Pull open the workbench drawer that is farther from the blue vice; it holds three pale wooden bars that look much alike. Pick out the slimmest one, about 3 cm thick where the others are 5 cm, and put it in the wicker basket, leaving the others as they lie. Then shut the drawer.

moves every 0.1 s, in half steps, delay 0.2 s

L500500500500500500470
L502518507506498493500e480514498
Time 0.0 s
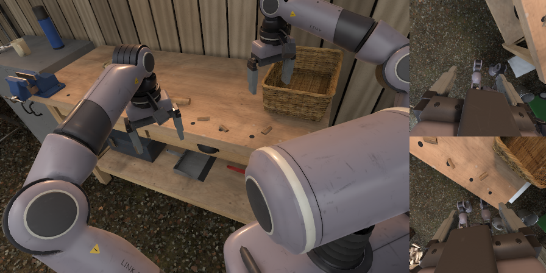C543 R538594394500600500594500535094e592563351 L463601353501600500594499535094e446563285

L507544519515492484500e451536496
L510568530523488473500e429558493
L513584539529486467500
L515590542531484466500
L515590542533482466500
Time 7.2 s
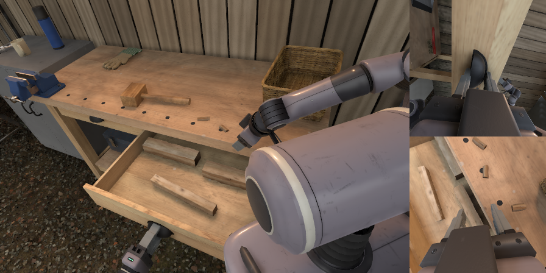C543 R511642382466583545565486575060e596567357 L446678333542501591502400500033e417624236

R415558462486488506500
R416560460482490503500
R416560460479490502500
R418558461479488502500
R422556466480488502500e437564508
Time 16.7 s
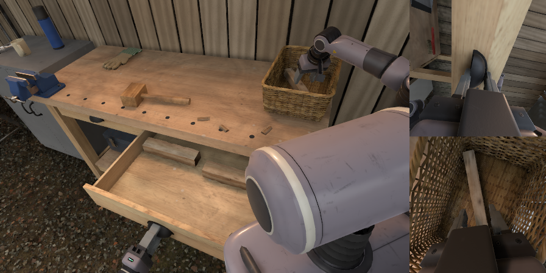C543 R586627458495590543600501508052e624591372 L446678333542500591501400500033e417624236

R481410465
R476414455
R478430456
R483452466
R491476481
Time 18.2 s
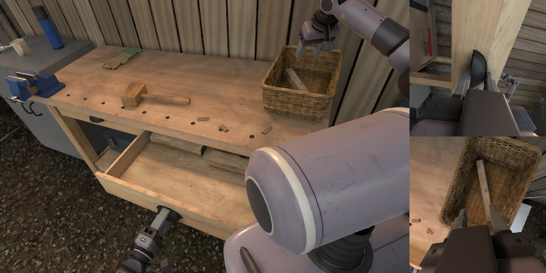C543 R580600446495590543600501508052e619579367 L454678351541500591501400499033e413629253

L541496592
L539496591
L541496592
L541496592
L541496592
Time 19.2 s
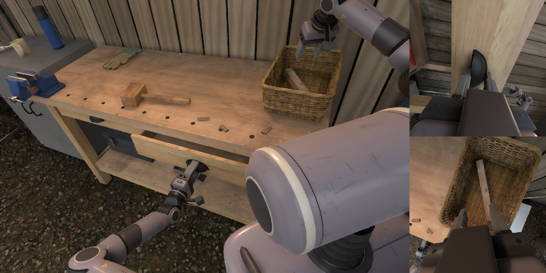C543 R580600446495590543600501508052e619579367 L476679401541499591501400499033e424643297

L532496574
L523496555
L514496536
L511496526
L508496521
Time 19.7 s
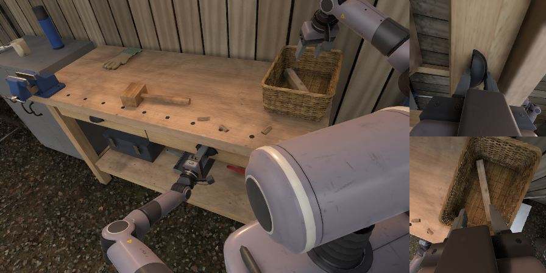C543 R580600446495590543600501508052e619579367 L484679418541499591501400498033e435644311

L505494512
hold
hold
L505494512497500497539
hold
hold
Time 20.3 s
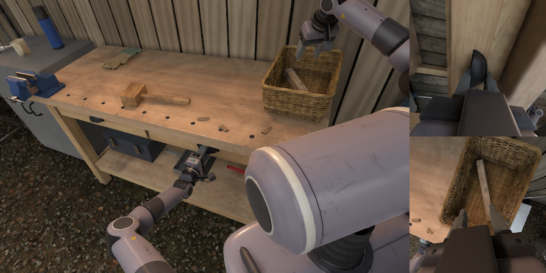C543 R580600445495590543600501508052e619579367 L484679420541499591501400499034e436644312

L504500507
hold
hold
L495502488
L483502466
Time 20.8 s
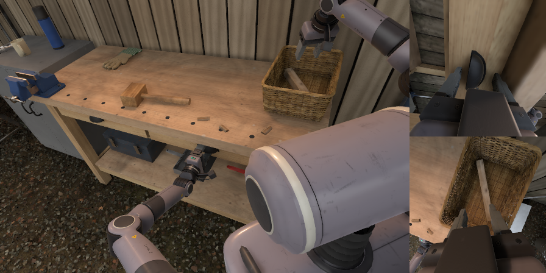C543 R580600446495590543600501508052e619579367 L485678421541500591500400500072e437644313

L470500441
L461498421
L459500415e445484431
L459502413e452482431
L464500424
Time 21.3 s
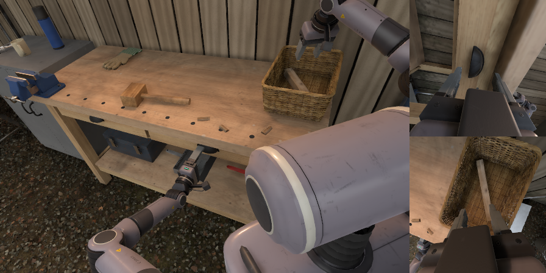C543 R580600446495590543600501508052e619579367 L476678402541500591500400500072e425642299

L472500441
L482500461
hold
hold
hold
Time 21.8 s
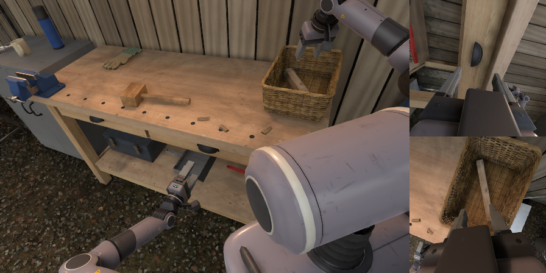C543 R580600446495590543600501508052e619579367 L471678390541500591500400500072e419639288

hold
L500500500
hold
hold
hold
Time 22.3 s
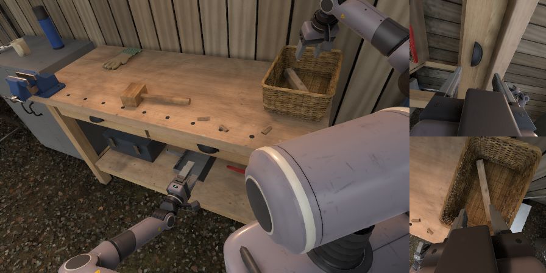C543 R580600446495590543600501508052e619579367 L471678391541500591500400500072e419639288

hold
hold
hold
hold
hold
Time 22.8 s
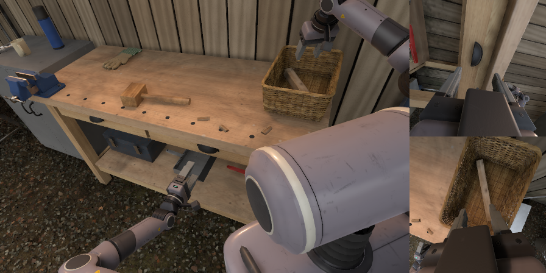C543 R580600446495590543600501508052e619579367 L471678391541500591500400500072e419639288

done
